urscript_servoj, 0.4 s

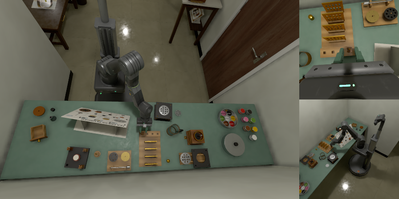R joints -38 46 108 -93 20 128, 530 275 919, 54 -2 -84, -3 -100 0, 34. Torso joints 512. Base. Camera 700 159 2003, -37 15 -92, 5 99 14
servoj([-0.6652, 0.8089, 1.8891, -1.6266, 0.3572, 2.2391])
rq_move(177)
set_torso([0.512])
set_base([0.000, 0.000, 0.0000])

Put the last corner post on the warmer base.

servoj([-0.6537, 0.8345, 1.8852, -1.6954, 0.3541, 2.3010])
set_base([0.000, 0.000, 0.0001])
